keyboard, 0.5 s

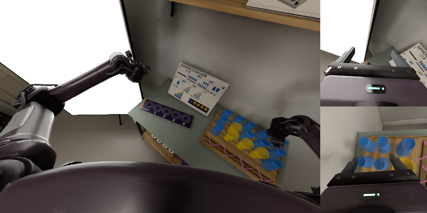R 706 648 197, 59 80 -8, -45 25 -86, 95. L -134 419 551, -13 57 81, 96 -14 25, 110. Base. Camera 1563, 0 83 56, 100 0 0

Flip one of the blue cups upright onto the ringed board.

R> d81 f22 w7 k14 q29 l3 x35
